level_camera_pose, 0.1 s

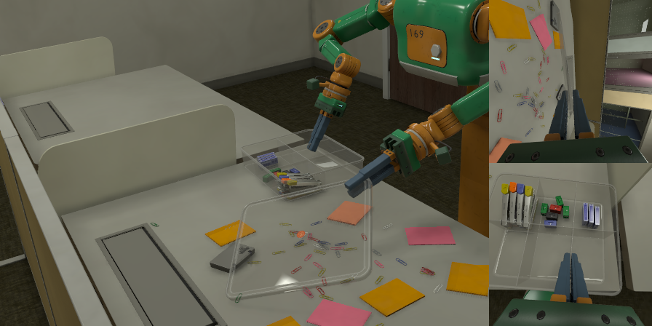R 120 624 1502, -46 86 -20, -40 0 92, 2. L 155 522 1035, -86 36 -37, -30 -93 -19, 9. Camera 668, -4 40 92, 100 10 0
R530656626454586480460500592002 L539631509414536463470407481009

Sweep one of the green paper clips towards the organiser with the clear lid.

R530657625454587480460500592004 L539632508415538464468407480006
